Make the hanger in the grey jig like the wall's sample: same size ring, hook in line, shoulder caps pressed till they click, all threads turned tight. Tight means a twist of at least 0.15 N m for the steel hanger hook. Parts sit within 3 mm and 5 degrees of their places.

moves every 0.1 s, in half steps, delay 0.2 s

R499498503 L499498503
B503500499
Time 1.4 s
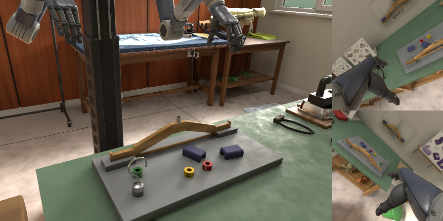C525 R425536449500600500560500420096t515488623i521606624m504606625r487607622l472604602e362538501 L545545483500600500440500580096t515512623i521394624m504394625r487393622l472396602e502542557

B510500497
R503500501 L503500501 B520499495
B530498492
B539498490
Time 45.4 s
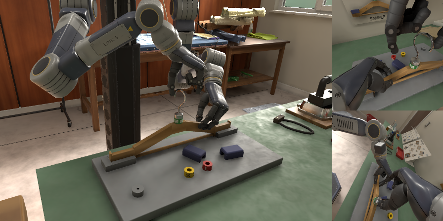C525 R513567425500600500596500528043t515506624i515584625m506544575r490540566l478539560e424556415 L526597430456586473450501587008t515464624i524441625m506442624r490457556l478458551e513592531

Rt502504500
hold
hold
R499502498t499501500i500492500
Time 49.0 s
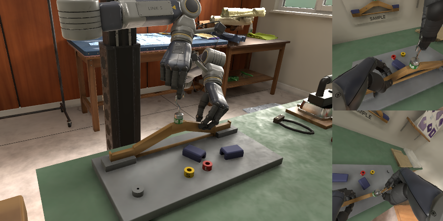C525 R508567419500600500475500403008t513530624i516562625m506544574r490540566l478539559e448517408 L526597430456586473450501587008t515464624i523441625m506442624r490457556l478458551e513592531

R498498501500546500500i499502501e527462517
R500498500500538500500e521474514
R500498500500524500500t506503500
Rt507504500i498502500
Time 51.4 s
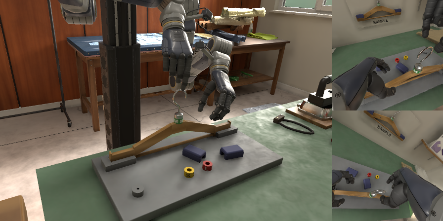C525 R508559419500600500519500402026t515519624i515576625m506543574r490540566l478539559e435493409 L532586433457586474450501586051t515486624i523420625m506421625r490460566l479461559e515592523

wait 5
L498500501
hold
hold
hold
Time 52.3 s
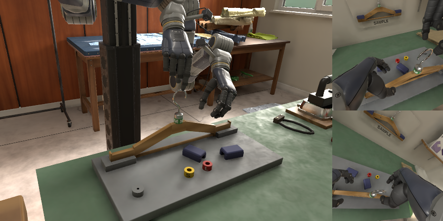C525 R508559419500600500519500402026t515519624i515576625m506543574r490540566l478539559e435493409 L532585433457586474450501586051t515486624i523420625m506421625r490460566l479461560e515592523

Rt500498500i501502500m500500501
Rt500491501i501510501m499502515
Rt500480501i503520501m498520539
Rt500474499i507525499m499543547
Rt500478498i504516499m499553533
Ri505510498m502540513
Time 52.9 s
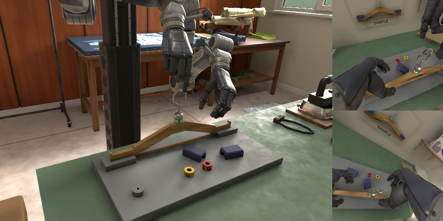C525 R508559419500600500519500402064t515500626i518596626m504561613r490540566l478539559e435493409 L532586433457586474450501586051t515486624i523420625m506421625r490460566l479461560e515592523

Ri503504499m502524501
hold
hold
hold
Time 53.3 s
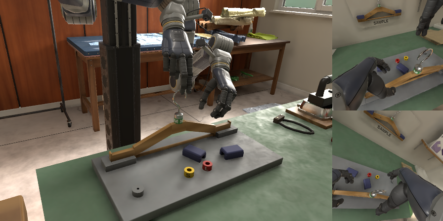C525 R508559419500600500519500402096t515488623i523605625m506603626r490540566l478539559e435493409 L532586433457586474450501586051t515486624i523420625m506421625r490460566l479461560e515592523

R498496501500494500500t500511501i500493501m500494500 L506496504503500495500
R500492500500486500500t500516501i500488501m500488500 L514492510507500489500
R503490497500474500500t500515501i500487501m500488500 L525486517511500482500
R504492494500462500500t500512500i500489500m500488500 L535482522515500474500
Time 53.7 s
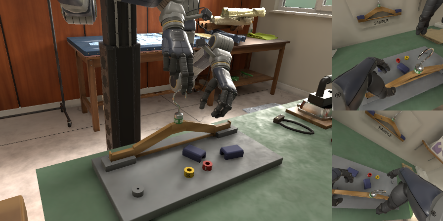C525 R508558419500600500522500402093t515494624i523601625m506602625r490540566l478539559e435493409 L533585434459588476450501586051t515486624i523420625m506421625r490460566l479461560e515592523

R506494494500452500500t500507500i500489500m500488500e449506494 L543478528520500466500
R508496493500446500500t500507500i500490500m500488500e445510493 L549476532523498463500
R510498491500444500500t500506500i500496500m500495500e445518493 L548478530522498465500
R510500491501444497500i500496500m500496500e446526495 L540480527520500470500
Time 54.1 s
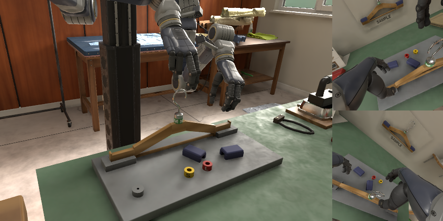C525 R510557417499600500550500414062t515509624i523585626m506586626r490540566l478539559e427494408 L542582439479597487450501586051t515486624i523420625m506421625r490460566l479461560e517590516

R510498492501442497500t500508499i500496499m500496499r500500499l501500499e453528497 L527486518514500479500
R508498493500442500500t500501500i500498500m500498500r500500501l501500500 L516492511508500487500
R508498493500444500500t500508499i500496499m500495499r500500499l500500499 L509496508
R510500492500444500500t500497500i500501500m500501500r500500501l500500501 L503498503501500497500
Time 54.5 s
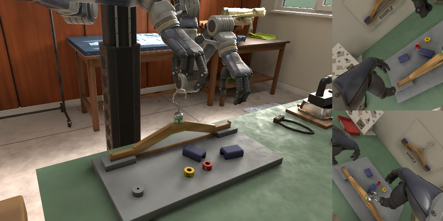C525 R512557415500600500582500443048t515516624i523579625m506579625r490540566l479539559e416498407 L550578444498600499449500586051t515486624i523420625m506421625r490460566l479461560e520588510

R510500491500442500500i500501500
R510500491500442500500
R510502492499442498500e504546494
R510508492499442498500e515542495
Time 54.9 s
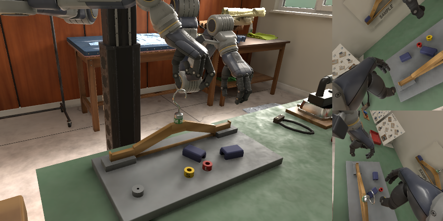C525 R514557412500600500598500482050t515515624i523580625m506579625r490540566l479539560e411507406 L551578445500600500449500586051t515486624i523420625m506421625r490460566l479461560e521588509

R508526493500442500500
R510548492500442500500
R510574492500444500500
R510590492498444501500e546562504
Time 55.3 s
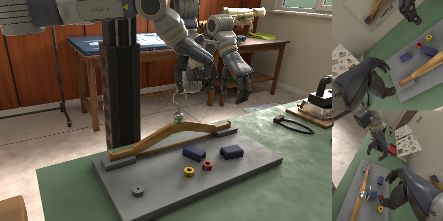C525 R516561410500600501597500525051t515514624i523580625m506580625r490540567l479539560e414517404 L551578445500600500449500586051t515486624i523420625m506421625r490460566l479461560e521588509

R508600493498444501500e553556508
R508600493499446498500e561554512
R507590496499454498500e557544513
R505574496497462499500e551530513
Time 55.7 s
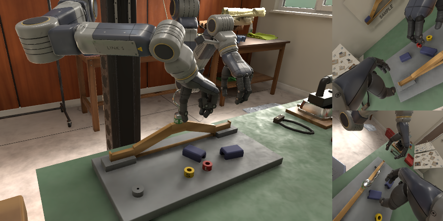C525 R519584408500600501575499566051t515514624i523580625m506580625r490540567l479539560e427534406 L551578445500600500449500586051t515486624i523420625m506421625r490460566l479461560e521588509

R503550497498476501500
R502528499498488501500 L499498503
R500512500
hold
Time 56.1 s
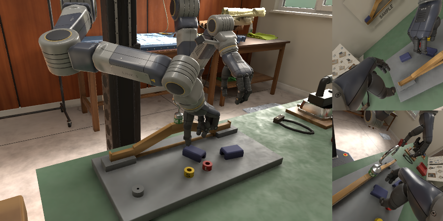C525 R520596407500600501561500579051t515514624i523580625m506580625r490540567l479539560e434538408 L551578445500600500449500586051t515486624i523420625m506421625r490460566l479461560e521588510

hold
R498498501500500500500
hold
R501498502
R501500502
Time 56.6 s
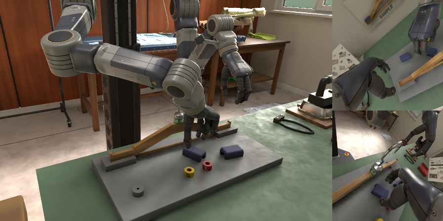C525 R520597407500600500560500580051t515514624i523580625m506580625r490540567l479539560e435539408 L551578445500600500449500586051t515486624i523420625m506421625r490460566l479461560e521588510

R500510500
R502524499499500498500
R502536499
R500542500
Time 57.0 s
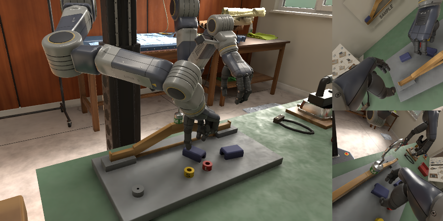C525 R520600406500600500560500580051t515514624i523580625m506580625r490540567l479539560e436540409 L551578445500600500449500586051t515486624i523420625m506421625r490460566l479461560e521588509

R499534503
R499518503
hold
R499500503
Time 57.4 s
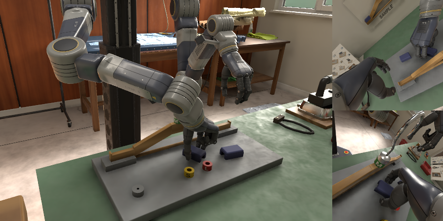C525 R520607406500600500560500580051t515514624i523580625m506580625r490540567l479539560e437544410 L551578445500600500449500586051t515486624i523420625m506421625r490460566l479461560e521588509

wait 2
Rt500504500i500496500m500496500
Rt500505500i500495500
Rm500495500
Rt500504500i500495500m500496500
